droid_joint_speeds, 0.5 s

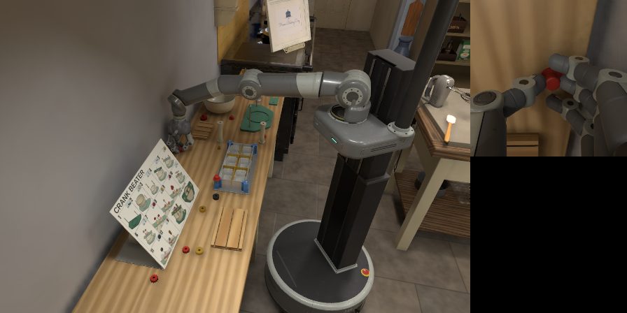R joints 37 91 -12 27 -5 70 -32, 644 -494 25, 4 -2 -100, 85 -52 5, 15, tips 0 -15 173, 30 8 174, 0 24 179, -30 8 174. Torso joints 930. Base. Camera 847 910 1036, -27 -75 -61, -94 33 1

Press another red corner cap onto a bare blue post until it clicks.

[-0.04, -0.42, 0.01, 0.45, 0.00, -0.02, -0.04, 1.00, 0.000, -0.013, 0.006, 0.000, 0.006, 0.004, 0.000, 0.009, 0.004, 0.000, 0.006, 0.002, 0.000, 0.000, 0.000, 0.000]
